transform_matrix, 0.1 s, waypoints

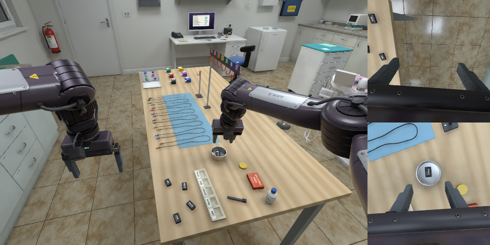R 705 -291 130, 32 -6 -94, -19 -98 0, 60. L 539 158 225, 0 0 -100, 0 100 0, 110. Camera 144 -17 639, 81 -15 -57, -18 -98 0
right matrix: 0.928 -0.186 0.322 0.705 -0.176 -0.983 -0.060 -0.291 0.327 -0.001 -0.945 0.130; gripper: 0.060
left matrix: -1.000 0.000 -0.002 0.539 0.000 1.000 0.001 0.158 0.002 0.001 -1.000 0.225; gripper: 0.110

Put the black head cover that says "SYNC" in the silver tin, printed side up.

right matrix: 0.930 -0.185 0.318 0.697 -0.176 -0.983 -0.058 -0.290 0.323 -0.002 -0.946 0.141; gripper: 0.061
left matrix: -1.000 0.000 -0.001 0.539 0.000 1.000 0.001 0.158 0.001 0.001 -1.000 0.225
